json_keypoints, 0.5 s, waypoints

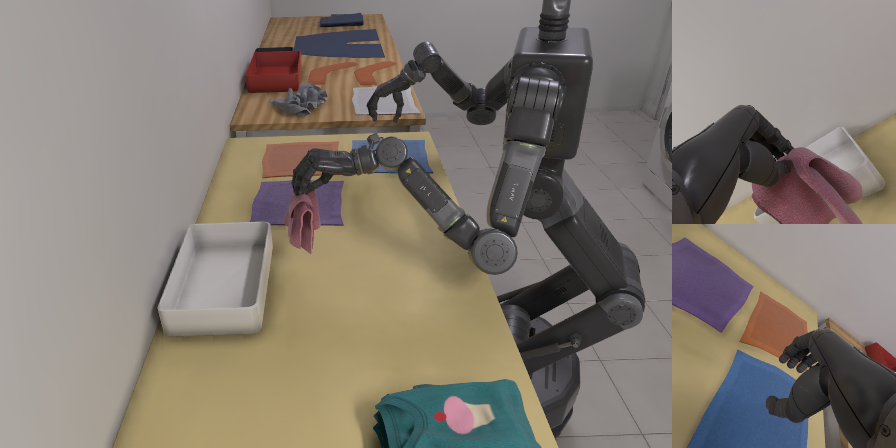R 450 -183 172, 8 1 -100, 98 19 8, 49, tips 15 14 124, 21 79 125, 4 79 125, -13 80 122, -28 82 109. L 496 400 220, 61 24 -76, -71 -27 -65, 1, tips 6 -34 124, 21 -48 125, 1 -52 128, -13 -50 124, -27 -48 109. Base. Camera 32 1433 823, 29 -80 -53, -94 -33 -3
{"right": {"points": [440.0, -183.6, 291.8, 415.7, -189.6, 169.4, 483.7, -176.1, 175.0], "thumb": [15.1, 14.5, 124.1], "index": [20.7, 78.9, 125.5], "middle": [4.1, 79.1, 125.0], "ring": [-12.8, 79.6, 121.8], "little": [-27.5, 81.7, 109.0]}, "left": {"points": [422.7, 371.3, 311.3, 488.1, 397.0, 213.5, 503.1, 402.7, 227.3], "thumb": [6.0, -33.7, 123.8], "index": [21.2, -48.2, 125.0], "middle": [1.1, -51.7, 127.7], "ring": [-13.5, -50.5, 123.5], "little": [-27.1, -48.5, 109.4]}, "base": [0.0, 0.0, 0.000]}

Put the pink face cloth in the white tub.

{"right": {"points": [441.1, -183.4, 291.4, 416.7, -189.4, 169.1, 484.6, -175.9, 174.6], "thumb": [15.2, 14.4, 124.1], "index": [20.7, 78.9, 125.1], "middle": [4.1, 79.1, 124.9], "ring": [-12.7, 79.8, 121.8], "little": [-27.5, 81.9, 108.9]}, "left": {"points": [603.7, 440.7, 240.3, 621.9, 447.5, 121.4, 640.2, 454.5, 126.3], "thumb": [19.4, -74.6, 104.3], "index": [18.3, -27.0, 114.5], "middle": [5.5, -36.3, 119.1], "ring": [-12.6, -47.1, 121.9], "little": [-27.0, -48.5, 109.4]}}
